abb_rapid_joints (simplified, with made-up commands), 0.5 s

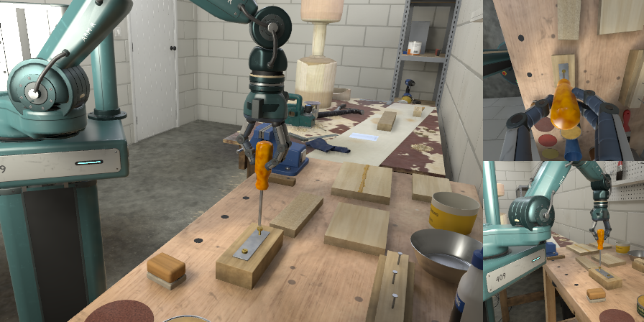R joints -28 -45 29 90 0 61 28, 294 411 194, 0 0 -100, 72 70 0, 19, tips 0 -17 121, 10 18 123, -10 16 122. Torso joints 746. Camera 890 146 417, -88 33 -33, 34 94 3
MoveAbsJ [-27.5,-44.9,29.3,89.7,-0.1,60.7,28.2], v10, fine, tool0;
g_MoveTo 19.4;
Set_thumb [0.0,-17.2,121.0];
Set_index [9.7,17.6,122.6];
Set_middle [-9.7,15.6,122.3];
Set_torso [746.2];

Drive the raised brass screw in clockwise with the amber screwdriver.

MoveAbsJ [-23.4,-50.3,31.9,85.4,-0.1,62.7,-36.8], v50, fine, tool0;
g_MoveTo 4.8;
Set_thumb [0.0,6.5,109.2];
Set_index [9.7,-5.2,112.8];
Set_middle [-9.7,-1.7,115.5];
